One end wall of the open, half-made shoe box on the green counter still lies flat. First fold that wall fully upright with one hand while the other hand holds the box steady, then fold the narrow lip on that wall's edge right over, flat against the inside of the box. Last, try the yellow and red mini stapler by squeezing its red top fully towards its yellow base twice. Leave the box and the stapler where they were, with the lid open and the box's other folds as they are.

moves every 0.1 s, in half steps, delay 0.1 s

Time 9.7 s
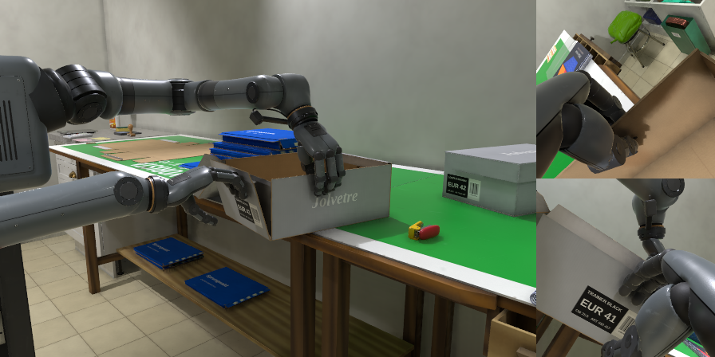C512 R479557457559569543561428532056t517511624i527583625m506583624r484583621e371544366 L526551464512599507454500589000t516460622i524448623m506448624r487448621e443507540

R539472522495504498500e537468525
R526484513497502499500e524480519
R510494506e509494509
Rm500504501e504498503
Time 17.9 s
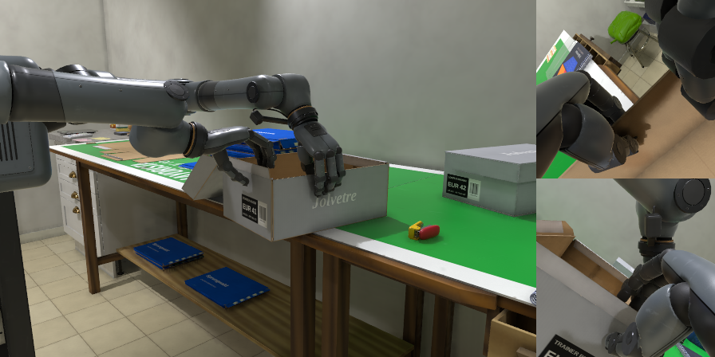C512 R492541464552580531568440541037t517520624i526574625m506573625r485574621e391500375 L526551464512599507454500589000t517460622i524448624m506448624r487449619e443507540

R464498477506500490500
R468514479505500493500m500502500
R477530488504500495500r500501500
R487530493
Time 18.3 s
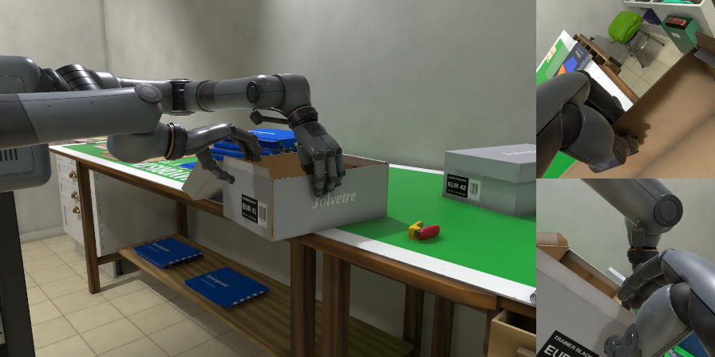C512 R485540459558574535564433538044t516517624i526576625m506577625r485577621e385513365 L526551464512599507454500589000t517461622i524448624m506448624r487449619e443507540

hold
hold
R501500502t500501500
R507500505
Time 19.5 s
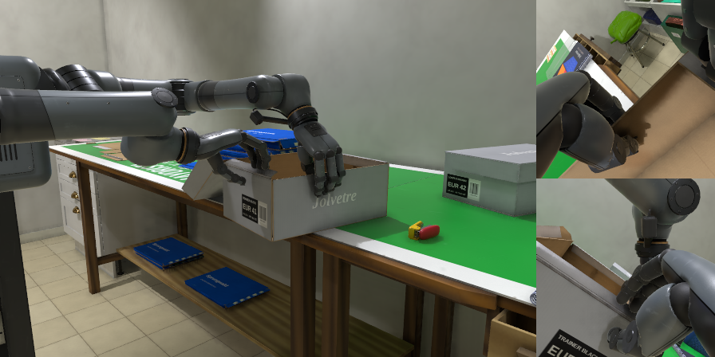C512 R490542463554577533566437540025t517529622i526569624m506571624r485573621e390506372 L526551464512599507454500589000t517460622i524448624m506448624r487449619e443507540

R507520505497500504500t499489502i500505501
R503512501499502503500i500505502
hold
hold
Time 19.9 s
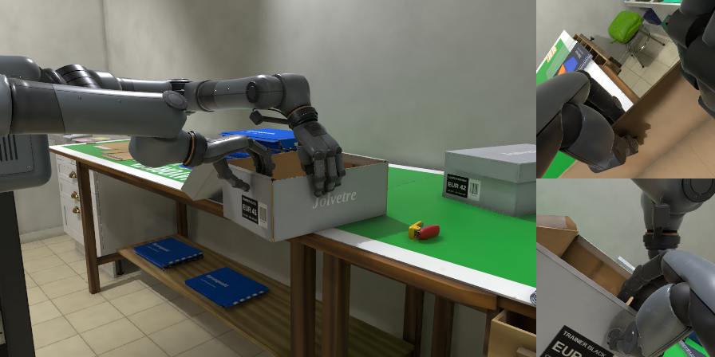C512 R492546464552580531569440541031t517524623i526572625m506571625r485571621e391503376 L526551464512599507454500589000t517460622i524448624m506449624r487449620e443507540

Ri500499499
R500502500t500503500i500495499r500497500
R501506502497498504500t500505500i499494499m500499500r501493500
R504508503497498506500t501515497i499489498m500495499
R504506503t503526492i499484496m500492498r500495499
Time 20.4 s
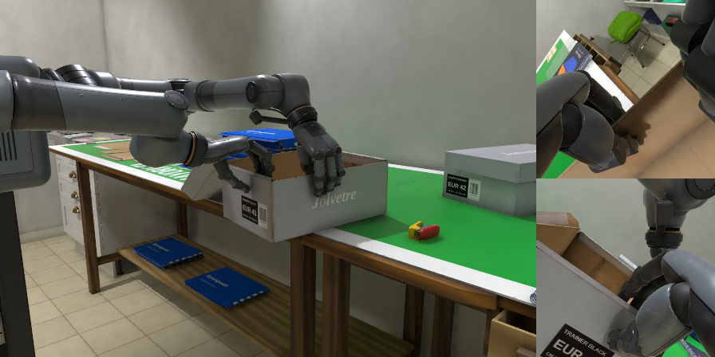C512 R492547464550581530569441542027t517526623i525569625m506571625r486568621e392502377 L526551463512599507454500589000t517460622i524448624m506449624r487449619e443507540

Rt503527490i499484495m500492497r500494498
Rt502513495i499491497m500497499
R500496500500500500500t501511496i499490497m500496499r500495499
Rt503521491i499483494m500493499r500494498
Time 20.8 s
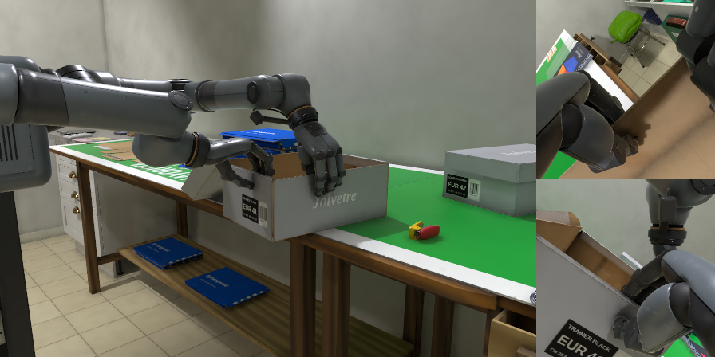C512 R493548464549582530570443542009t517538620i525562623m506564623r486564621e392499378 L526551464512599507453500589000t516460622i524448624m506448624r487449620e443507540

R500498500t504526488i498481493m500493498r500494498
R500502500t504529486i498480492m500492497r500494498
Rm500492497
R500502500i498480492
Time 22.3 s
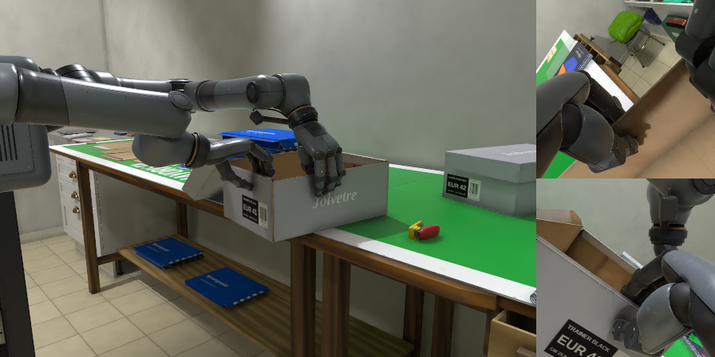C512 R493548464549582530570443542012t517535621i525563624m506564623r486566621e392499379 L526551464512599507454500589000t516460622i524448624m506448624r487449620e443507540

Rt500487502i501508500m500505501
Rt500495501i500502500
R500484500t500499500i500500501m500501500r500501500
R500456500
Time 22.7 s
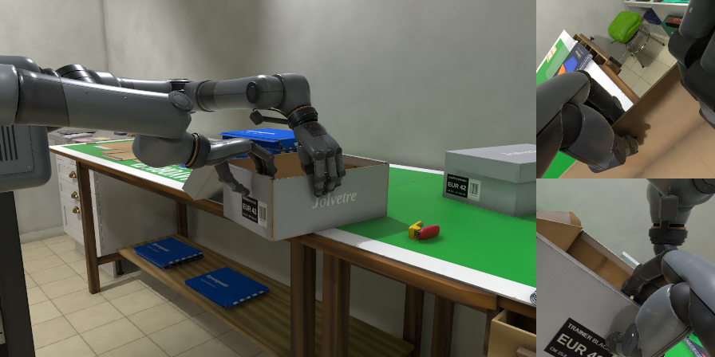C512 R493548464549582530570443542035t517521623i526573624m506572624r485572621e392499379 L526551464512599507454500589000t516460622i524448624m506448624r487449620e443507540

R490442490
R473448472
R461460451 L506500503500506500500
R452468430i500500499 L517500509500516500500
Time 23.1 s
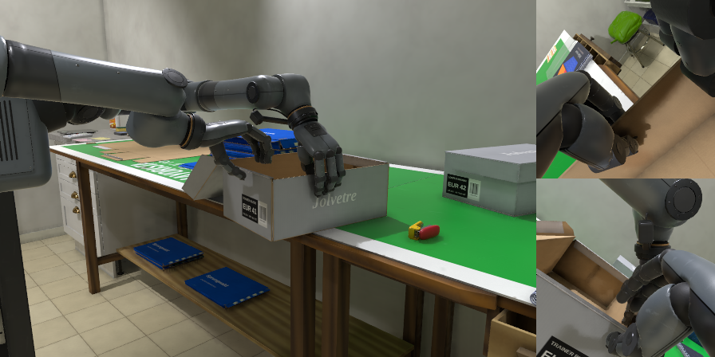C512 R490538462549582529570443542035t517521623i526573625m506573624r485573621e390491375 L526551464512599507454500589000t516460622i524448624m506448624r487449620e443507540

R448476419 L536500519500522500500
R450484414 L557500528500520500500i498520490m500512493e533482477
R451490413 L570500535500512500500
R452492410 L573500537502506499500
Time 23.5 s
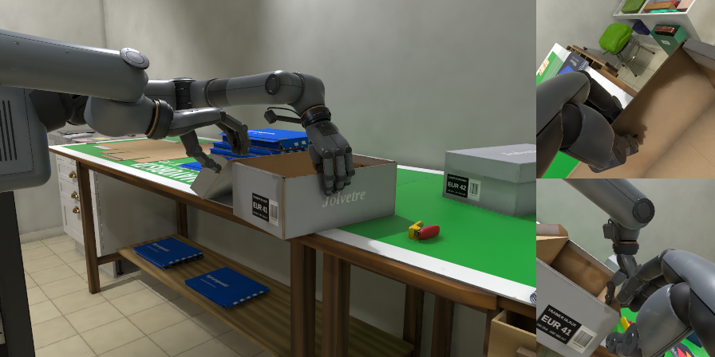C512 R479532445550581530570442542035t517521623i526573624m506573624r485573621e380486358 L534551467513599504466500594000t517460622i524447624m506449623r487451619e447506537

R452496410 L572500535502504499500
R451498408 L573500537502504499500
R458500420 L568500536501504497500e544478452
R470500441 L562498534e536494455
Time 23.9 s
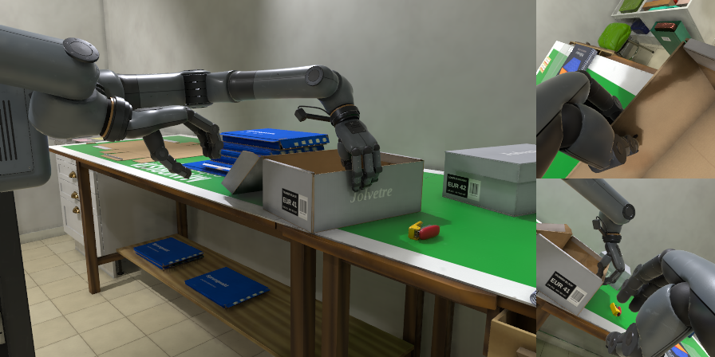C512 R469530425550581530570442542035t517521623i526573624m506573624r485573621e365477347 L550551475512599504470500595000t517460622i524447624m506449623r487451619e457501528

R478502457 L558498530501502497500e538528454
R488502475 L547498522502504499500
L534498511502504499500t504472487i499517492m500509495r500500501
L518498504t501489496i499507497m500504498r500500501
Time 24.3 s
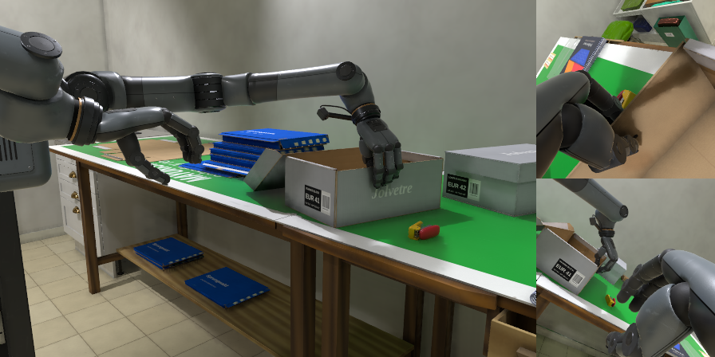C512 R464530415550582530570442542035t517521623i526573624m506573624r485573621e357470345 L562550482513599504472500596000t517460622i524447624m506449623r487451619e465505517

L504498500t500501500i500499500m500499500r500500499
Lt500501500r500499499
Lt500501500i500498500m500498500r500498499
Lt500501500i500498500m500498500r500497500
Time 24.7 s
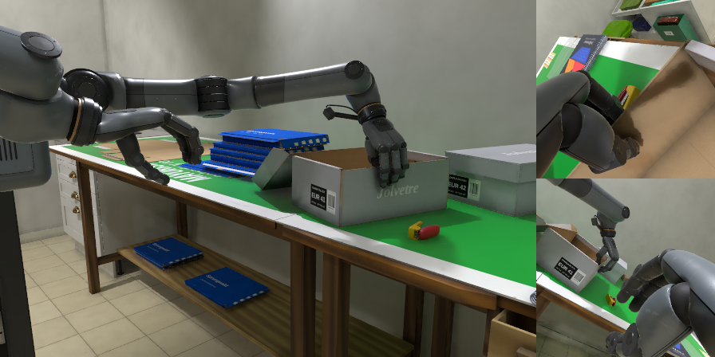C512 R464530415549582530570442542035t517521623i526573624m506573624r485573621e357470345 L564550483513599504473500596000t517463623i524445624m506448624r487451619e467507514

Lt500504500i500495500m500494500r499493501
Lt500512500i501489500m500487500r499490501
Lt500512500i501489500m500487500r499486502
L500500500t500508500r499489501
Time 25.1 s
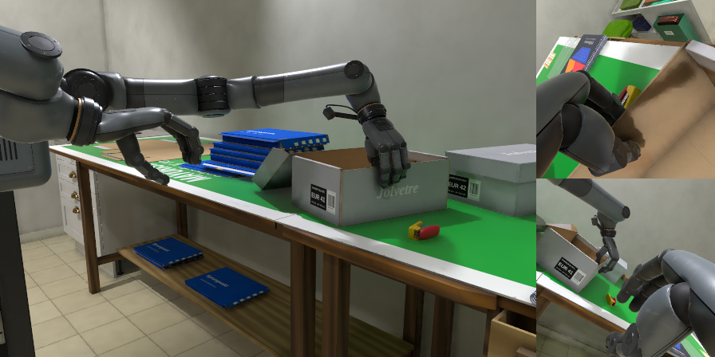C512 R464530415549582530570443542035t517521623i526573624m506573624r485573621e357470345 L564550482513599504473500596010t517467623i525440624m506441624r487444619e467507514

Lt500502500r499492501
Lm500499501
hold
hold
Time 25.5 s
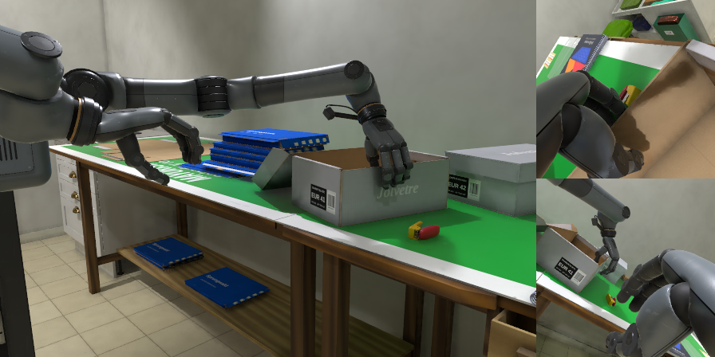C512 R464530415549582530570443542035t517521623i526573624m506573624r485573621e357470345 L564550483513599504473500596026t517474623i525432624m506432624r486432621e467507514

L500480500t500501501i500499501m500499500r500499500
L500458500
L500436500t500501500i500499500
L500430496t500502500i500498500m500498500r500498500
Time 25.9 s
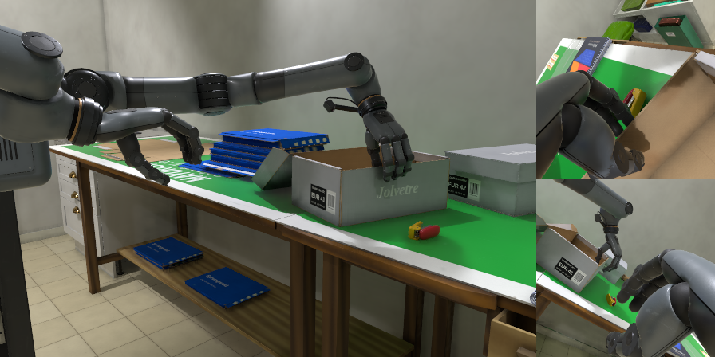C512 R464530415549582530570443542035t517521623i526573624m506573624r485573621e357470345 L564545483514599504473500596028t517475624i526431625m506432625r485431621e467505514

L515442473500490500500t500504500i500496500m500496500r500496500
R499500498 L534464449500476500500t500502500i500498500m500498500r500498500
L550492429500470500500t500506500i501494500m500493500r499494500
L554518420502468499500t500502500i500499500m500498500r500499500
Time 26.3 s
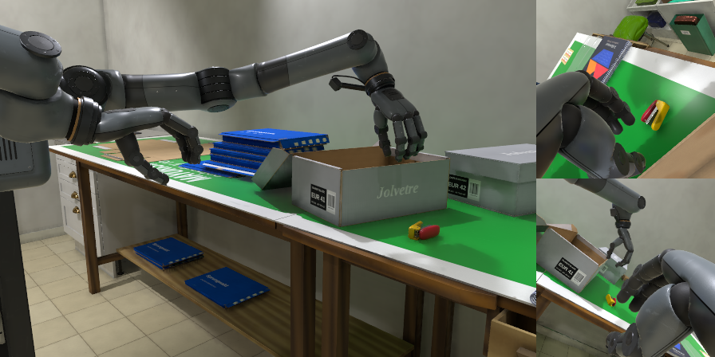C512 R464530415549582530570443542035t517521623i526573624m506573624r485573621e357470345 L569534476513599505462500592033t517478624i526428625m506429625r485428621e470502508

L550544422501466497500t500506500i501494500m500494500r499494500
L541564434501464497500t500502500i500499500m500499500r500499500
L532582450501464497500t500507500i501494500m500494500r499493500
L524590466501466497500t500501500i500499500m500499500r500499500
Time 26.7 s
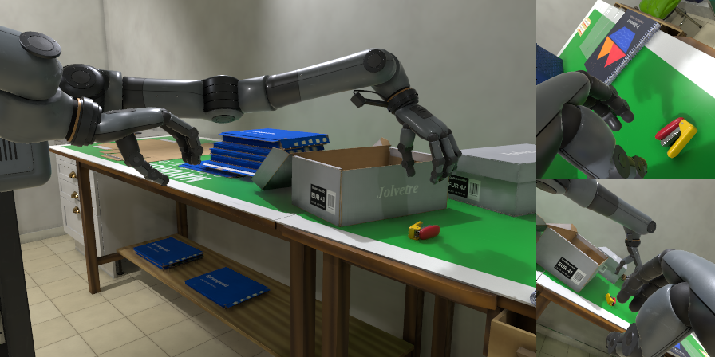C512 R464530415549582530570443542035t517521623i526573624m506573624r485573621e357470345 L579545460510599509439499579043t517483624i526424625m506423625r485423621e475508495

L514584481499472498500t500506500i501494500m500494500r499494500e495530498
L505568493499478498500t500510500i501490500m500490500r499490500e495526507
L500538500t500511500i501489500m500489500r499489500e495518507
hold
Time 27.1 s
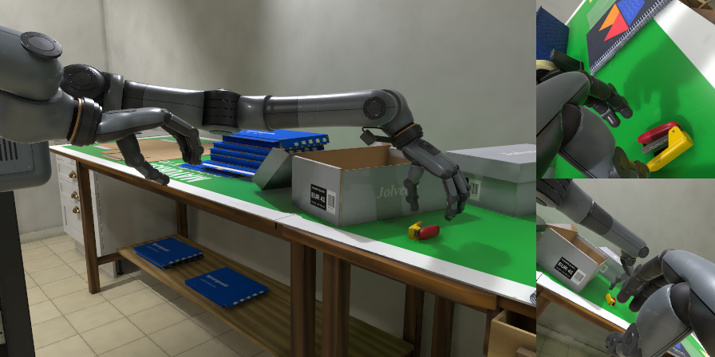C512 R464530415549582530570443542035t517521623i526573624m506573624r485573621e357470345 L582561456509599510425499566060t517491624i527415625m506415625r484415621e475515492

L500502500
hold
hold
L498500501500498500500
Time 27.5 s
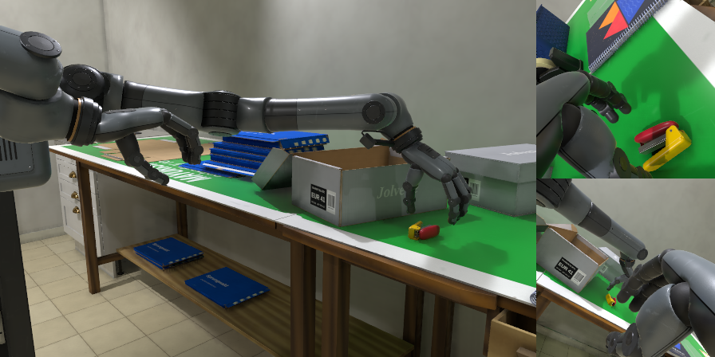C512 R464530415549582530570443542035t517521623i526573624m506573624r485573621e357470345 L582561456509599510425500566070t517496624i527410625m506410625r484410621e475515493

Lt500502500i500497500m500505499r500501500
Lt500507500i501492500m500522491r501516497
Lt500512499i501488499m500538474r503541479
Lt500514498i501488498m500538460r503545460
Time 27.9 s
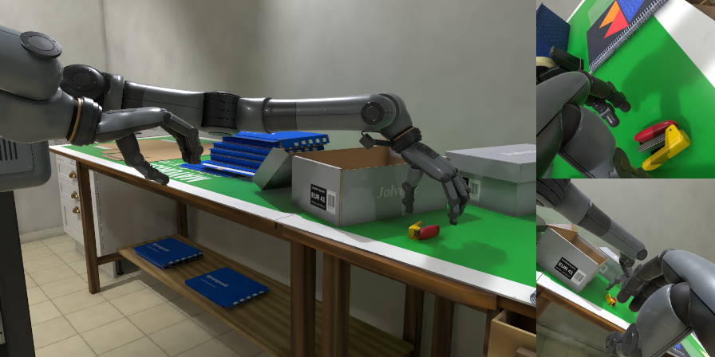C512 R464530415549582530570443542035t517521623i526573624m506573624r485573621e357470345 L582561457509599510424500565070t516501624i528405625m506425620r484420619e475515493

Li501492499m500523461r502532455
Lm500509476r500512469
hold
Lm500501497r500501494
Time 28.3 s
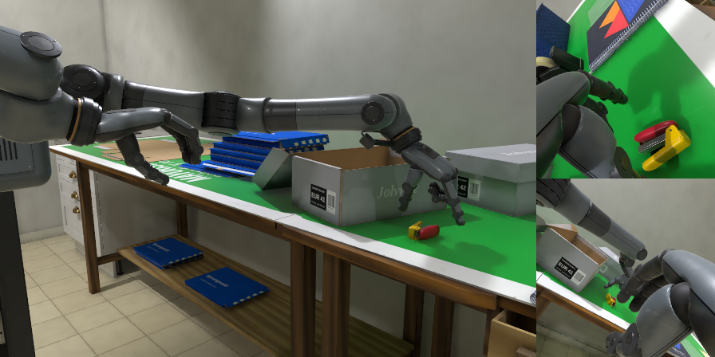C512 R464530415549582530570443542035t517521623i526573624m506573624r485573621e357470345 L582561457509599510424500565071t516512622i529394624m506456577r487460572e475515493

Lr500499496
L500502500t500488502i499510502m500500499
L500506500t500483502i498515502
L498510501t501484501i499514501
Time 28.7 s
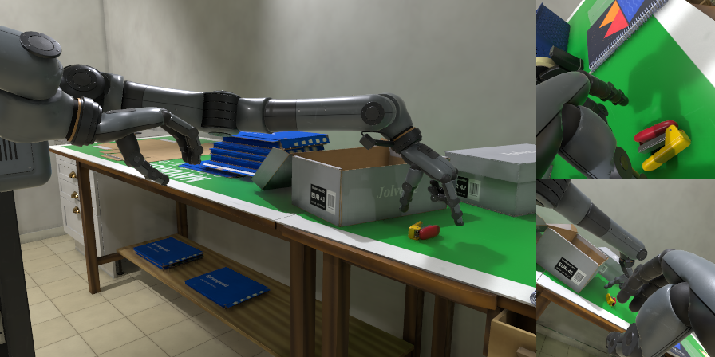C512 R464530415549582530570443542035t517521623i526573624m506573624r485573621e357470345 L582562456509599510424500565062t516507623i528400625m506456575r487460567e475516493

L499512503t500490500i499510500
L499512503t500496500i500502500
L498512501t500498500i500503500
L498510501
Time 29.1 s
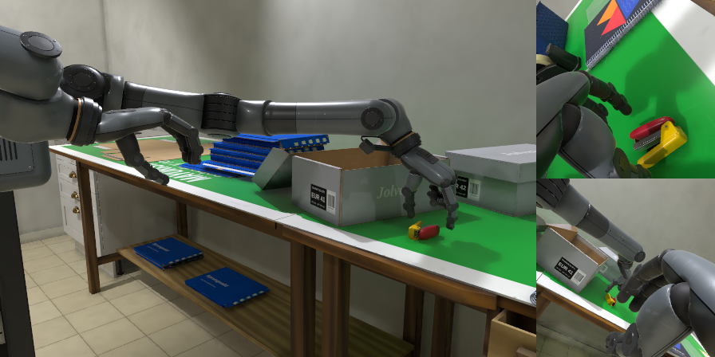C512 R464530415549582530570443542035t517521623i526573624m506573624r485573621e357470345 L582564457509599510424500565044t517494624i527412626m506456575r487460567e475516493

L499510503t500499500
L499510503t500501500i500498500
L498512501t500492500i499507500m500500499r500500499
L498512501t500499500i500501500m500500499r500500499
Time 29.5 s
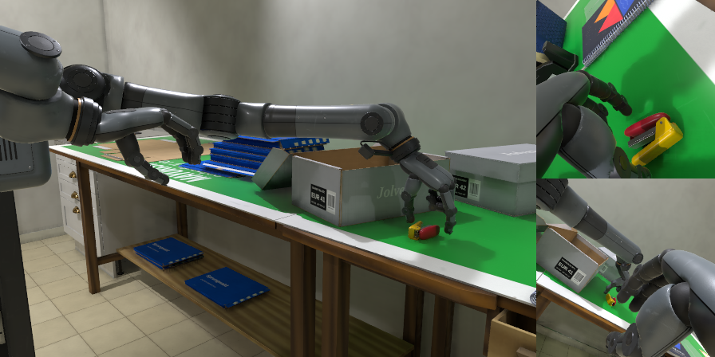C512 R464530415549582530570443542035t517521623i526573624m506573624r485573621e357470345 L581567457509599510424500565042t517493624i527413626m506456575r487460567e474517493

L500510500t500493500i499506500
L500510500t500503500i500498500m500500501r500500501
L500510500m500500501r500500501
L500510500
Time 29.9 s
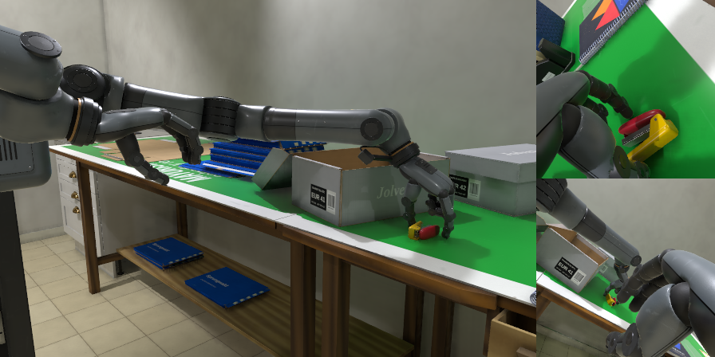C512 R464530415549582530570443542035t517521623i526573624m506573624r485573621e357470345 L581569457509599510424500565037t517489624i527417626m506456575r487460567e474518493

L500500500
Li500498499
hold
hold
